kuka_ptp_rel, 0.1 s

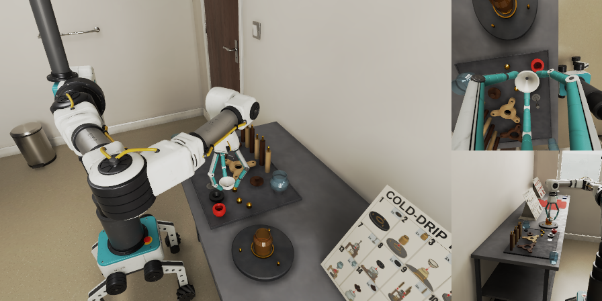R joints 101 78 -94 113 -88 92 73, 432 -344 900, 0 0 -100, -79 61 0, 44, tips 0 -27 199, 24 14 199, -26 16 199. Torso joints 288. Base. Camera 230 -982 1497, 25 78 -57, 94 -34 -5

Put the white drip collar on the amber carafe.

PTP_REL {A1 -0.18, A2 1.13, A3 0.66, A4 -2.84, A5 -0.17, A6 0.56, A7 -3.97}
GRIP(29.6)
